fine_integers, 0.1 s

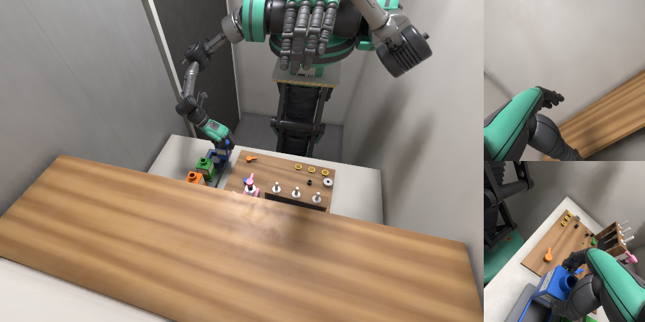R 381 -271 123, 0 0 -100, 2 100 0, 48, tips 15 15 124, 24 78 125, 6 78 125, -10 42 56, -22 42 51. L 582 2 624, 50 0 -87, -87 0 -50, 96, tips 15 12 123, 21 -106 124, 4 -106 125, -13 -107 122, -28 -104 102. Base. Camera 980 46 855, -57 -23 -78, -28 96 -8
38101,-27145,12339,293,31380,15,4760,1545,1522,12447,2423,7774,12540,640,7791,12515,-986,4187,5600,-2189,4212,5103,58225,156,62433,-19340,19265,-5112,9600,1508,1199,12309,2110,-10565,12424,398,-10619,12530,-1254,-10691,12154,-2813,-10439,10221,0,0,0

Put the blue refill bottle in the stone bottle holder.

38856,-30672,12003,285,31384,-66,3289,1625,2673,12247,2366,7141,12469,614,7155,12399,-1034,4136,5666,-2156,4213,5088,58230,161,62432,-19342,19263,-5105,9600,1503,1196,12310,2112,-10563,12425,398,-10617,12531,-1257,-10692,12153,-2815,-10438,10222,-3,1,0
